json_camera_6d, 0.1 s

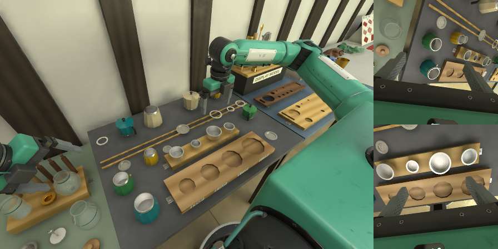R 114 -75 659, 0 74 68, 84 -37 40, 110. L -326 112 429, 27 34 90, 62 -78 12, 110. Base. Camera 619, 0 -74 -68
{"right": {"position": [0.114, -0.075, 0.659], "rotation": [-0.548, -0.564, 0.618, 0.836, -0.372, 0.403], "gripper": 0.110}, "left": {"position": [-0.326, 0.112, 0.429], "rotation": [-0.742, -0.523, 0.419, 0.616, -0.779, 0.117], "gripper": 0.110}, "base": [0.000, 0.000, 0.000]}

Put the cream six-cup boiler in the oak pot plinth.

{"right": {"position": [0.114, -0.075, 0.659], "rotation": [-0.548, -0.563, 0.618, 0.836, -0.371, 0.404], "gripper": 0.110}, "left": {"position": [-0.297, 0.100, 0.454], "rotation": [-0.712, -0.494, 0.499, 0.599, -0.798, 0.066], "gripper": 0.110}, "base": [0.000, 0.000, 0.000]}
